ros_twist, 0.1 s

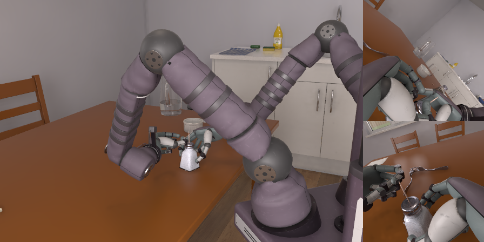R 465 254 41, -37 67 -64, 88 48 0, 54, tips 15 6 140, 24 76 141, 6 76 141, -9 32 70, -22 32 63. L 456 281 121, 26 -96 -6, -96 -26 0, 5, tips 16 -26 122, 16 -58 123, 7 -35 80, -9 -32 70, -23 -32 63. Camera -632 621 540, 91 -28 -30, -30 -95 -3

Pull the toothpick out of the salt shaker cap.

right_twist: {linear: {x: 0.000, y: 0.000, z: 0.000}, angular: {x: 0.00, y: 0.00, z: 0.00}}
right_gripper: {position: 0.037}
right_thumb: {thumb_x: 0.000, thumb_y: 0.014, thumb_z: 0.000}
right_index: {index_x: 0.000, index_y: -0.036, index_z: 0.000}
right_middle: {middle_x: 0.000, middle_y: -0.013, middle_z: 0.000}
right_ring: {ring_x: 0.000, ring_y: 0.000, ring_z: 0.000}
right_little: {little_x: 0.000, little_y: 0.000, little_z: 0.000}
left_twist: {linear: {x: 0.000, y: 0.000, z: 0.000}, angular: {x: 0.00, y: 0.00, z: 0.00}}
left_gripper: {position: 0.005}
left_thumb: {thumb_x: 0.000, thumb_y: 0.000, thumb_z: 0.000}
left_index: {index_x: 0.000, index_y: 0.000, index_z: 0.000}
left_middle: {middle_x: 0.000, middle_y: 0.000, middle_z: 0.000}
left_ring: {ring_x: 0.000, ring_y: 0.000, ring_z: 0.000}
left_little: {little_x: 0.000, little_y: 0.000, little_z: 0.000}
